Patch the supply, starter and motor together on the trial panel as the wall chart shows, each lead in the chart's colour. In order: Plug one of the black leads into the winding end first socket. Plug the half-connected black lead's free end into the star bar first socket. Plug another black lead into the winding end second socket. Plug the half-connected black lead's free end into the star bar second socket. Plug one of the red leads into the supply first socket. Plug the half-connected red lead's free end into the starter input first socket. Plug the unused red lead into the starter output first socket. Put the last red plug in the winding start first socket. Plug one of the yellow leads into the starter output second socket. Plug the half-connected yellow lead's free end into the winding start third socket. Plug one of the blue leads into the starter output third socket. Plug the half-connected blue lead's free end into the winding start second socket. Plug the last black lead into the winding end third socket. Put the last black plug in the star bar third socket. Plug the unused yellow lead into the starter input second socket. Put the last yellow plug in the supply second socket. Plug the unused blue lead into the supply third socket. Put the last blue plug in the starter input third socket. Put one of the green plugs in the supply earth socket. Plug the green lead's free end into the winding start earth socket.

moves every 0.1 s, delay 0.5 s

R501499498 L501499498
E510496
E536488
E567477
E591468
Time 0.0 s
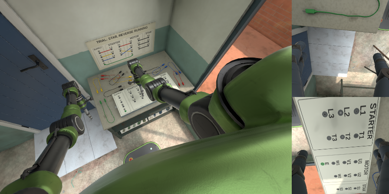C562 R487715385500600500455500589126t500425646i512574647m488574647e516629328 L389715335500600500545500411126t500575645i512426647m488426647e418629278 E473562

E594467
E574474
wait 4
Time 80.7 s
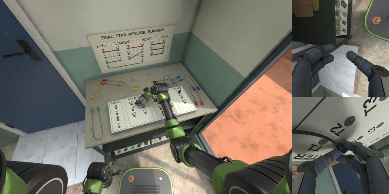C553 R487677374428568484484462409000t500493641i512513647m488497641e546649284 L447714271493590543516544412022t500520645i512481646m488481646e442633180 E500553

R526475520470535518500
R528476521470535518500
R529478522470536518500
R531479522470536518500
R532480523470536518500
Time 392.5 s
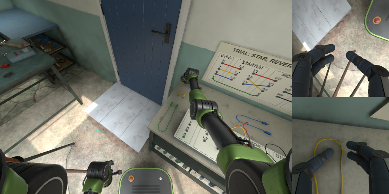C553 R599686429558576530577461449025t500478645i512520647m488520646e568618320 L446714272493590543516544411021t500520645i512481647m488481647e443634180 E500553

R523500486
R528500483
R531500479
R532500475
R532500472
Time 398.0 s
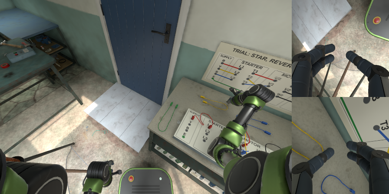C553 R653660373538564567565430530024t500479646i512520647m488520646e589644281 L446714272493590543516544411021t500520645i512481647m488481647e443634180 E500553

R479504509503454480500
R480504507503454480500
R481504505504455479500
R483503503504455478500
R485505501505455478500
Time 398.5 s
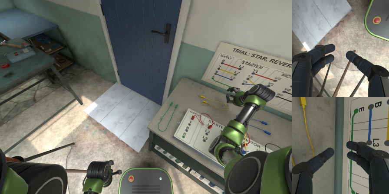C553 R647660379507556583518418554024t500479646i512520647m488520646e591643282 L446714272493590543516544411021t500520645i512481647m488481647e443634180 E500553

R486505499505455477500
R487507497506456477500
R488509496507456477500
R487513495507456477500
R486516494508457477500
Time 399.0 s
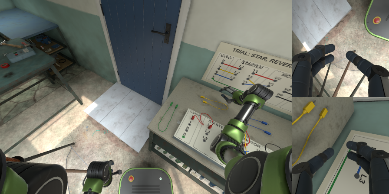C553 R639661382472555579464418544024t500479646i512520647m488520646e592642284 L446714272493590543516544411021t500520645i512481647m488481647e443634180 E500553

R485520494510457477500
R485523494511458477500
R487523495511462478500
R488522497511467480500
R491518498510474484500
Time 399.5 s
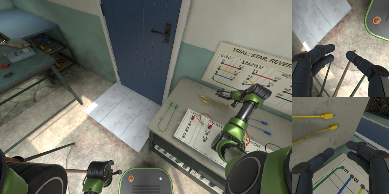C553 R633665381448561559426433504024t500479646i512520647m488520646e594640286 L446714272493590543516544411021t500520645i512481647m488481647e443634180 E500553

R493514499509480487500
R495509500506488492500
hold
hold
hold
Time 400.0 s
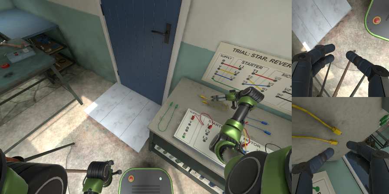C553 R628674379441571539421459456024t500479646i512520647m488520646e592642285 L446714272493590543516544411021t500520645i512481647m488481647e443634180 E500553

hold
R496505501501500500500
R492512504
R488518506502500500500
R487520507502500499500
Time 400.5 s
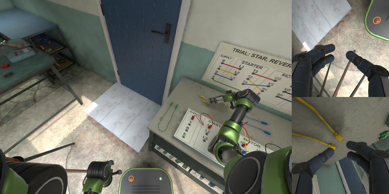C553 R627677379442574536424469442024t500479646i512520647m488520646e590643284 L446714272493590543516544411021t500520645i512481647m488481647e443634180 E500553

R488520506
R489519505
R492517504
R494513502
R497508501
hold
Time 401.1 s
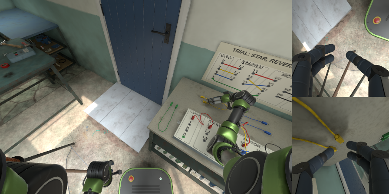C553 R624682381442573537425470442024t500479646i512520647m488520646e589644283 L446714272493590543516544411021t500520645i512481647m488481647e443634180 E500553

R498503499t500498500
Rt500503500i500496500m500496500
Rt500504500i500495500
R498503499i500495500m500496500
Rt500503501i500495500m500496500
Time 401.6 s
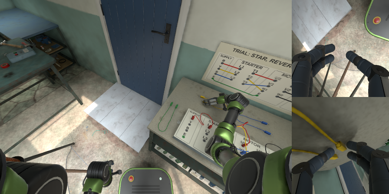C553 R622688383443573537424471442023t500480645i512520647m488520646e587644283 L446714272493590543516544411021t500520645i512481647m488481647e443634180 E500553

Rt500503501i500495500m500496500
Rt500503501i500495500m500496500
Rt500504500i500495500m500496500
Rt500499500i500500499m500496500
Ri500500499m500496500
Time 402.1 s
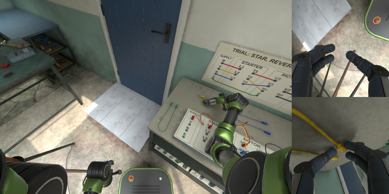C553 R622688383443573538424471442014t500485645i512516647m488517646e587644283 L446714272493590543516544411021t500520645i512481647m488481647e443634180 E500553

Rm500495500
Rm500495500
Rm500495500
Rt500504498i500495498m500497498
Rt500517492i500485494m500487493
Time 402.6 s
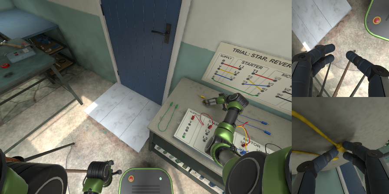C553 R621688383443573538424471442007t500488645i512513647m488511646e587644283 L446714272493590543516544411021t500520645i512481647m488481647e443634180 E500553

Rt500528484i500477489m500479488
Rt500529482i500475487m500478487
Rt500525484i500473486m500484491
Rt500523486i500472485
R499501499i500471485
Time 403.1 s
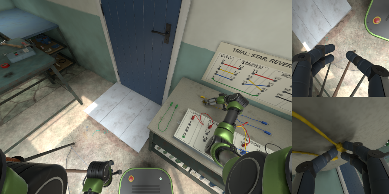C553 R621689383443573537424471442005t500488644i512512646m488507646e587644283 L446714272493590543516544411021t500520645i512481647m488481647e443634181 E500553

hold
hold
R499502499
hold
hold
R498491494500500498500
